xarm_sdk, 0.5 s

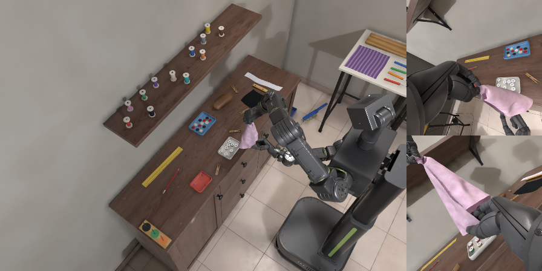R 524 43 352, 74 67 -4, 66 -73 17, 6, tips 13 30 104, 20 50 106, 5 48 105, -9 34 56, -18 33 50. L 554 38 546, 0 0 -100, -77 -64 0, 0, tips 14 -38 102, 20 -47 104, 5 -45 103, -9 -36 47, -18 -35 43. Base. Camera 82 909 1903, 38 -41 -83, -80 -60 -7
right.set_servo_cartesian([523.5, 42.6, 351.7, 102.8, -79.9, 119.3])
right.set_gripper_position(65)
right.move_thumb(12.8, 30.1, 104.4)
right.move_index(19.9, 49.9, 105.6)
right.move_middle(5.3, 47.9, 105.5)
right.move_ring(-8.6, 33.7, 55.7)
right.move_little(-18.0, 33.0, 49.8)
left.set_servo_cartesian([554.5, 38.3, 545.9, 180.0, -0.1, -50.1])
left.set_gripper_position(0)
left.move_thumb(13.6, -38.5, 101.7)
left.move_index(20.3, -47.5, 104.4)
left.move_middle(5.0, -45.3, 103.5)
left.move_ring(-8.5, -36.0, 46.7)
left.move_little(-18.2, -35.4, 43.0)
base.move(0.0, 0.0, 0.0)

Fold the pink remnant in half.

right.set_servo_cartesian([523.5, 42.7, 351.7, 102.9, -79.9, 119.2])
right.set_gripper_position(0)
right.move_thumb(12.9, 37.7, 104.5)
right.move_index(20.1, 39.0, 104.4)
right.move_middle(5.3, 38.1, 105.5)
right.move_ring(-8.8, 33.7, 56.0)
right.move_little(-17.9, 33.2, 50.4)
left.move_thumb(14.2, -44.6, 99.2)
left.move_index(19.0, -42.4, 102.3)
left.move_middle(4.9, -42.8, 102.3)
left.move_ring(-8.6, -35.9, 46.8)
left.move_little(-17.7, -34.6, 42.9)
base.move(-0.1, 0.0, 0.0)
